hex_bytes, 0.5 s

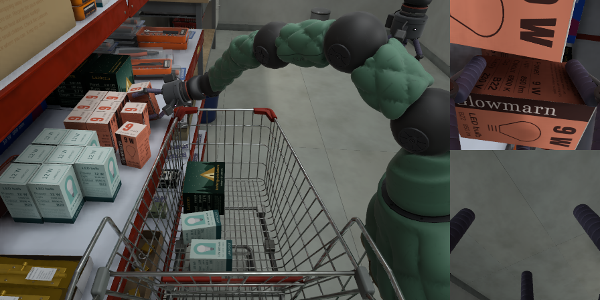R 512 383 937, 0 100 0, -100 0 6, 102. L -263 541 965, -95 32 4, -30 -82 -49, 87. Camera 1474, 1 60 80, 100 -2 0

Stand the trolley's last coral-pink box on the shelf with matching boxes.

8037FC7FF80080080000184578785379B7B67FD2C9
